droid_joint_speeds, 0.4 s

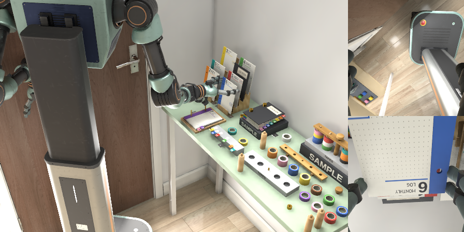R joints -5 14 67 -92 -45 32, 489 -522 143, 66 -74 -14, 75 66 1, 100, tips 0 -59 146, 12 58 148, -12 58 148. L joints -53 1 136 0 -83 90, 140 242 139, -1 1 -100, -2 -100 -1, 126, tips 0 75 145, 12 -74 147, -12 -74 147. Torso joints 911. Base. Camera -1242 -590 1206, 80 15 -58, 17 -98 -2

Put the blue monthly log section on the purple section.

[-0.30, 0.19, 0.92, 1.33, -0.09, -1.23, 0.33, 0.000, 0.000, 0.000, 0.000, 0.000, 0.000, 0.000, 0.000, 0.000, 0.00, 0.00, 0.00, 0.00, 0.00, 0.00, 0.00, 0.000, 0.000, 0.000, 0.000, 0.000, 0.000, 0.000, 0.000, 0.000, 0.000, 0.000, 0.000, 0.000]
